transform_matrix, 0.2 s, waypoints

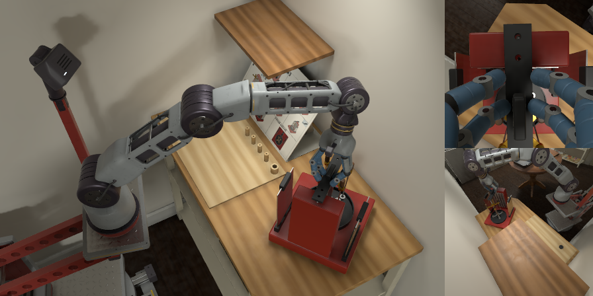R 932 -181 349, -21 -26 -94, -77 64 -1, 25, tips 18 -21 147, 18 20 146, -18 17 146, -18 -17 146. Base. Camera 535 -900 1421, 9 64 -77, 98 -20 -5
matrix: -0.607 -0.766 -0.213 0.932 -0.720 0.643 -0.261 -0.181 0.337 -0.005 -0.942 0.349; gripper: 0.025; thumb: 0.018 -0.021 0.147; index: 0.018 0.020 0.146; middle: -0.018 0.017 0.146; ring: -0.018 -0.017 0.146
base: 0.000 0.000 0.000

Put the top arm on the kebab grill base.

matrix: -0.617 -0.765 -0.183 0.931 -0.730 0.644 -0.231 -0.182 0.295 -0.009 -0.956 0.345; thumb: 0.018 -0.020 0.146; middle: -0.018 0.000 0.139; ring: -0.018 0.000 0.139
